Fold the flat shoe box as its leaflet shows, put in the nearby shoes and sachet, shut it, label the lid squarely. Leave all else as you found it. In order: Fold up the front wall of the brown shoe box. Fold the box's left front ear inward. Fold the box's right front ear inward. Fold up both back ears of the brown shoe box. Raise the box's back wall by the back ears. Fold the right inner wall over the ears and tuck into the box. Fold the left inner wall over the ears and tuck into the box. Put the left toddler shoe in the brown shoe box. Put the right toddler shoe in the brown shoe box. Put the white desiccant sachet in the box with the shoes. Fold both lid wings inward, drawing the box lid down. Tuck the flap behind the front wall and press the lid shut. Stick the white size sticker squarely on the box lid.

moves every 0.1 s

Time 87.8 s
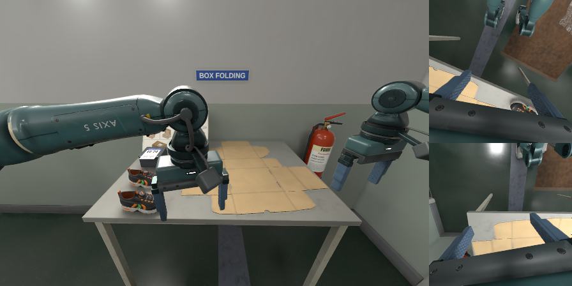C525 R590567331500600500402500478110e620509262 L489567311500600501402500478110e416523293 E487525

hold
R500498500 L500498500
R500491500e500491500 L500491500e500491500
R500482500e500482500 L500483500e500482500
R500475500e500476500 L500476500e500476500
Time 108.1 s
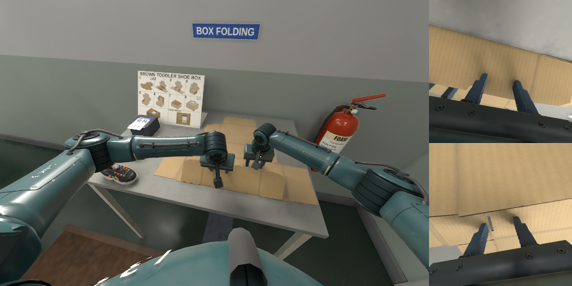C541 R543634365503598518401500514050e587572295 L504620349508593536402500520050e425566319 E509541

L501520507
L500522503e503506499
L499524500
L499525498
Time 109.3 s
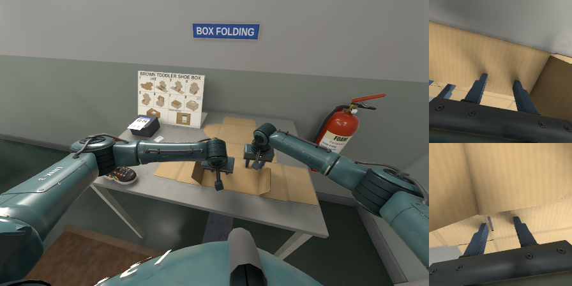C541 R542634365502598518401500514050e587572296 L505627353508591540402500520050e427569319 E509541

hold
L498517493
hold
hold
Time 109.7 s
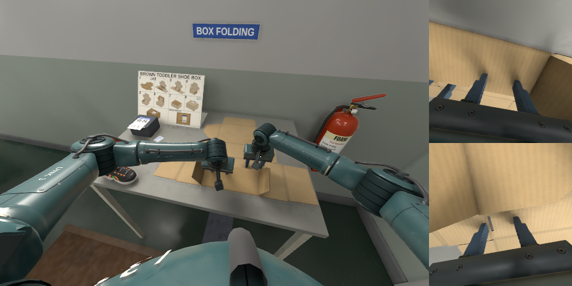C541 R542634365502598518401500514050e587572296 L505627353508591540402500520050e427569319 E509541

L498517493
L498518493
hold
hold
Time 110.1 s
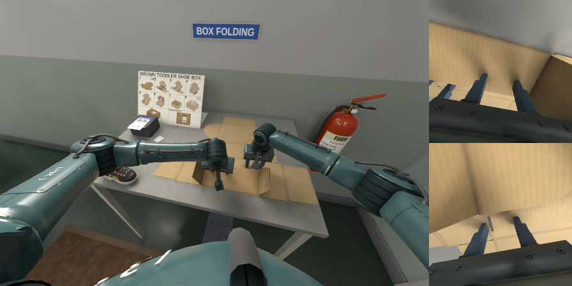C541 R542634365502598518401500514050e587572296 L505627353508591540402500520050e427569319 E509541

L498519493
hold
hold
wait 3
L498520493
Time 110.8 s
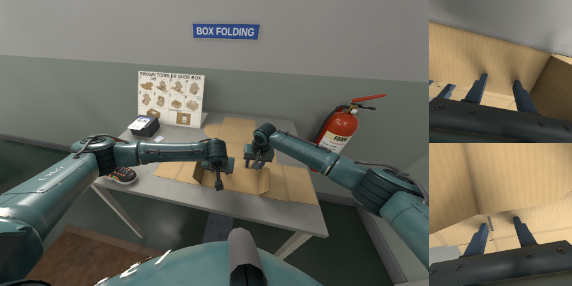C541 R542634365502598518401500514050e587572296 L505627353508591540402500520050e427569319 E509541

hold
L498521493
hold
hold
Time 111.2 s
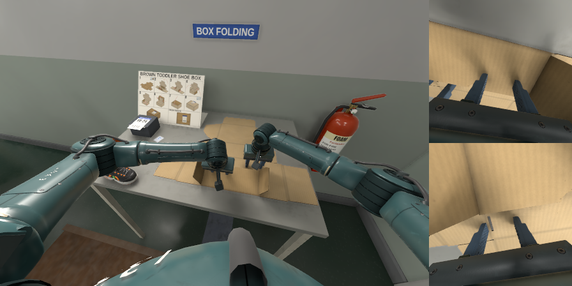C541 R542634365502598518401500514050e587572296 L505627354508591540402500520050e427569319 E509541

hold
L498520493
L498519493
hold
L498518493
L498517493
hold
L498516493
L498514493
L498513493
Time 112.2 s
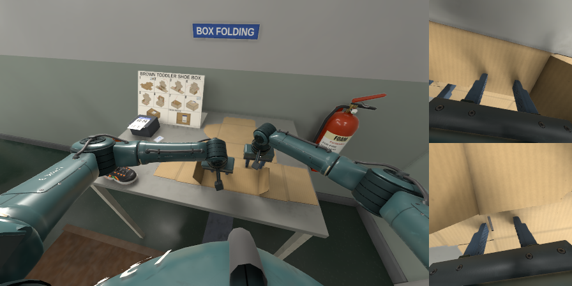C541 R542634365502598518401500514050e587572296 L505627353508591540402500520050e427569319 E509541

L498508493
L498493491
L497477487496499500500
L496468480494499500500e493485503
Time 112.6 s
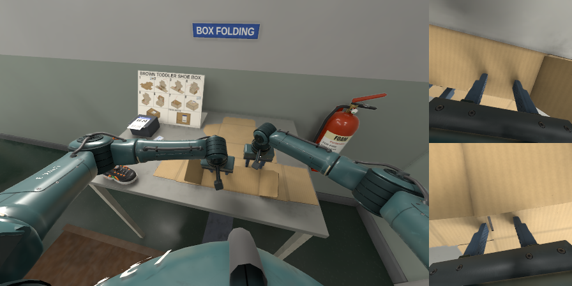C541 R542633364502598518401500513050e587571295 L504622350508592537402500520050e426567319 E509541

L494471470491500501500e493484503
L493482462490500502500
R501510498499501500500 L491491459490500502500
R500501502499504500500 L485500458490500502500
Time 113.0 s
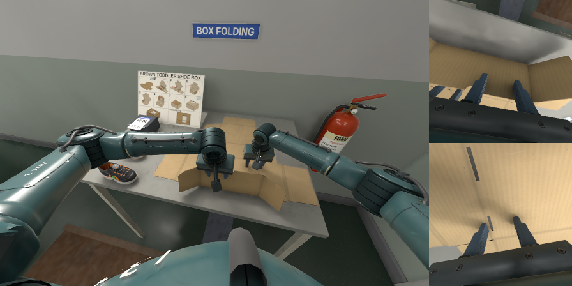C541 R542634364502598518401500513050e587571295 L501614336506596526402501520050e423563319 E509541

R499491503499507501500 L477506459490500502500
R496487484496506501500 L468513467492500502500
R493490463494502501500 L465516476494500502500
R495497467495500501500 L476512487
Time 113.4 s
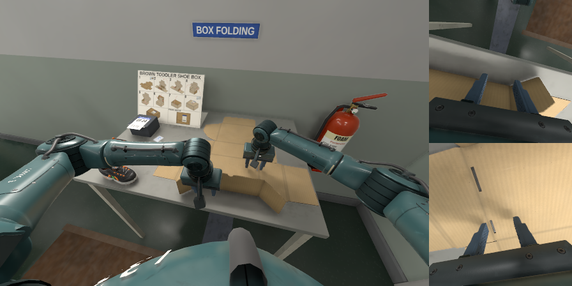C541 R541630357503599512402500520050e589571294 L489618322503599515402500520050e412566314 E509541

hold
R500501498
hold
R499501496499500500500e502497500 L497502500498498500500
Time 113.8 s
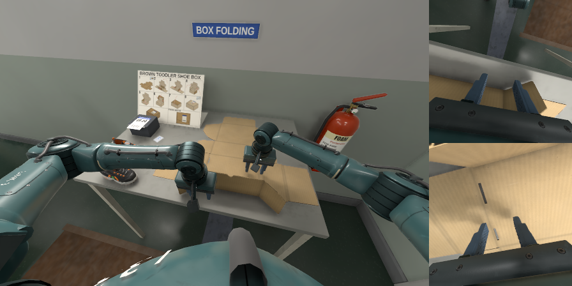C541 R540630354502599511402500520050e591572293 L487619321503599514402500520050e410566313 E509541

R496504478496501501500 L481506503492487501500
R493507459492501501500 L463511507486474501500e473496486
R492509452492500501500 L454513510489465500500
R492509458494500501500 L454513515495461500500
